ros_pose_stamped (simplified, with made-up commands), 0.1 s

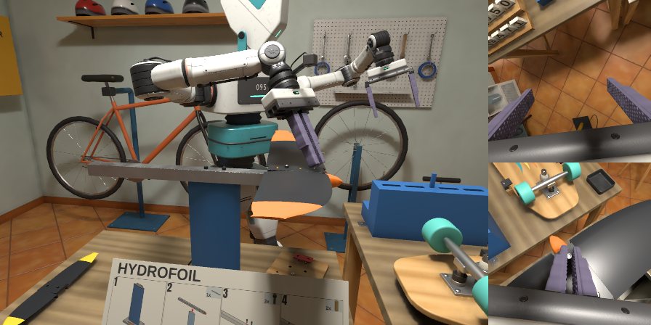R 615 -229 420, 57 1 -82, 2 -100 0, 9. L 458 392 483, 34 8 -94, -80 -50 -33, 128. Base. Camera 1020 -719 588, -77 57 -27, 59 81 1
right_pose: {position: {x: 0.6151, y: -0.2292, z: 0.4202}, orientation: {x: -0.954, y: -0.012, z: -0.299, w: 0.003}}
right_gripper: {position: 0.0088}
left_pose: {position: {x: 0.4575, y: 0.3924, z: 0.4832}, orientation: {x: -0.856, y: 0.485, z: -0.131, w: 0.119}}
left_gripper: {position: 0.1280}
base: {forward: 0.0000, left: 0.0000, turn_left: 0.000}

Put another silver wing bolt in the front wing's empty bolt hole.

right_pose: {position: {x: 0.6150, y: -0.2293, z: 0.4197}, orientation: {x: -0.954, y: -0.011, z: -0.298, w: 0.003}}
right_gripper: {position: 0.0208}
left_pose: {position: {x: 0.4575, y: 0.3923, z: 0.4830}, orientation: {x: -0.856, y: 0.485, z: -0.131, w: 0.119}}
base: {forward: 0.0001, left: 0.0000, turn_left: 0.000}
